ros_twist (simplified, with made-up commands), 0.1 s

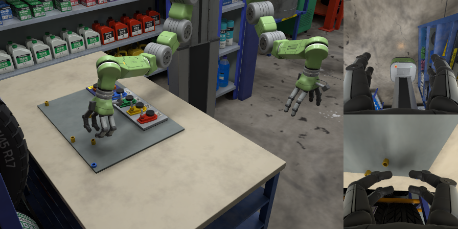R 338 -742 80, 9 -34 -94, 96 27 -1, 31, tips 18 -23 130, 18 24 130, -18 24 131, -18 -23 130. L 601 57 76, 0 0 -100, 0 -100 0, 126, tips 18 74 147, 18 -74 147, -18 -74 147, -18 74 147. Base. Camera 1335 -1005 826, -72 42 -55, 51 86 -1

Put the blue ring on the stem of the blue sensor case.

right_twist: {linear: {x: 0.187, y: -0.161, z: -0.085}, angular: {x: -0.37, y: -0.06, z: -0.07}}
right_gripper: {position: 0.031}
right_thumb: {thumb_x: 0.000, thumb_y: 0.000, thumb_z: 0.000}
right_index: {index_x: 0.000, index_y: 0.000, index_z: 0.000}
right_middle: {middle_x: 0.000, middle_y: 0.000, middle_z: 0.000}
right_ring: {ring_x: 0.000, ring_y: 0.000, ring_z: 0.000}
left_twist: {linear: {x: 0.000, y: 0.000, z: 0.000}, angular: {x: 0.00, y: 0.00, z: 0.00}}
left_gripper: {position: 0.126}
left_thumb: {thumb_x: 0.000, thumb_y: 0.000, thumb_z: 0.000}
left_index: {index_x: 0.000, index_y: 0.000, index_z: 0.000}
left_middle: {middle_x: 0.000, middle_y: 0.000, middle_z: 0.000}
left_ring: {ring_x: 0.000, ring_y: 0.000, ring_z: 0.000}
cmd_vel: {linear: {x: 0.000, y: 0.000}, angular: {z: 0.00}}
